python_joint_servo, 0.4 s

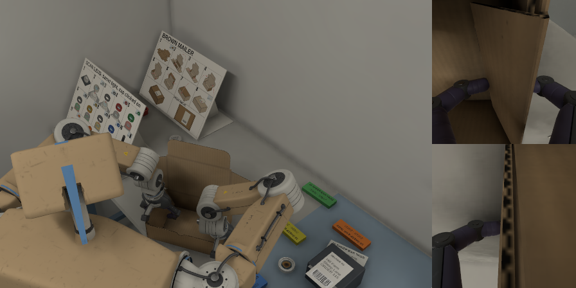R joints 101 19 -120 118 -65 -38 96, 439 -179 804, 54 1 -84, -1 100 0, 4, tips 0 -10 130, 0 11 130. L joints 106 -8 -117 83 -63 1 92, 438 35 816, 25 0 -97, 1 100 0, 31, tips 0 23 129, 0 -24 130. Torso joints 429. Base. Camera -470 -447 1983, 72 24 -65, 31 -95 0
right.servo_j([1.759, 0.331, -2.099, 2.060, -1.136, -0.667, 1.678])
right.gripper.move(0.004)
right.move_thumb(0.000, -0.010, 0.130)
right.move_index(0.000, 0.011, 0.130)
left.servo_j([1.843, -0.142, -2.050, 1.455, -1.091, 0.023, 1.597])
left.gripper.move(0.031)
left.move_thumb(0.000, 0.023, 0.129)
left.move_index(0.000, -0.024, 0.130)
torso.move(0.429)
base.move(0.000, 0.000, 0.000)

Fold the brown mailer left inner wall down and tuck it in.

right.servo_j([1.732, 0.317, -2.119, 2.056, -1.138, -0.728, 1.693])
right.gripper.move(0.000)
right.move_thumb(0.000, 0.008, 0.116)
right.move_index(0.000, -0.016, 0.108)
left.servo_j([1.834, -0.121, -2.065, 1.577, -1.076, -0.149, 1.679])
left.gripper.move(0.012)
left.move_thumb(0.000, 0.018, 0.127)
left.move_index(0.000, -0.013, 0.125)
